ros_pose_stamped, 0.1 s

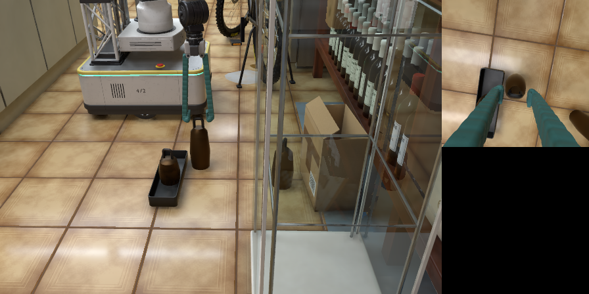R 336 -671 243, 0 -8 -100, 100 4 0, 66. Camera 516 -2181 1009, -5 85 -52, 100 5 -2
pose: {position: {x: 0.3363, y: -0.6709, z: 0.2426}, orientation: {x: 0.693, y: 0.720, z: -0.030, w: 0.029}}
gripper: {position: 0.0662}

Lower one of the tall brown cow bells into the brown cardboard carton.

pose: {position: {x: 0.3366, y: -0.6720, z: 0.2283}, orientation: {x: 0.693, y: 0.720, z: -0.031, w: 0.031}}
